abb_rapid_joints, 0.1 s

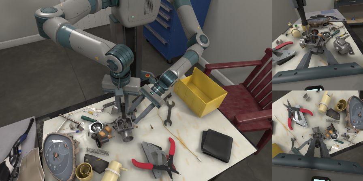R joints 102 46 -102 79 98 -88 66, 691 -380 207, 0 0 -100, -57 -82 0, 19. L joints 61 -1 -80 69 -102 32 -22, 644 -317 50, 16 -84 -52, -98 -19 1, 54. Torso joints 652. Camera 1120 -538 815, -60 30 -74, 44 90 1
T_ROB_R: MoveAbsJ [101.6,46.4,-101.7,79.1,98.4,-88.3,66.4], vmax, fine, tool0;
T_ROB_R: g_MoveTo 19.0;
T_ROB_L: MoveAbsJ [60.8,-0.8,-79.9,69.2,-102.1,31.9,-22.0], vmax, fine, tool0;
T_ROB_L: g_MoveTo 54.2;
Set_torso [651.8];

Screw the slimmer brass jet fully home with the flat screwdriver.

T_ROB_R: MoveAbsJ [101.8,46.6,-102.1,79.4,98.5,-87.9,83.0], vmax, fine, tool0;
T_ROB_R: g_MoveTo 0.0;
T_ROB_L: MoveAbsJ [60.7,-0.8,-79.9,69.0,-102.0,32.0,-22.1], vmax, fine, tool0;
T_ROB_L: g_MoveTo 48.2;
